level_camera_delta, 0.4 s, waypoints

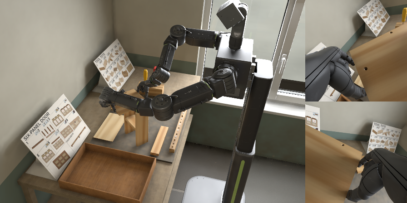R -51 1006 1455, -27 95 -18, -56 0 83, 37, tips 6 7 104, 10 77 104, 5 37 61, -9 34 54, -18 33 49. L -206 1006 1340, 27 94 21, 61 1 -80, 36, tips 7 -8 104, 10 -77 105, 5 -36 61, -8 -33 54, -18 -33 49. Base. Camera 2134, 1 58 81, 100 -2 0

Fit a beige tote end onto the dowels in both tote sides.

R493511485499501502499t507499501i504496501m500500500r500500500l500500500 L502513498500506499499t506502500i504504501m500500501r500500500l500500500 B500500500
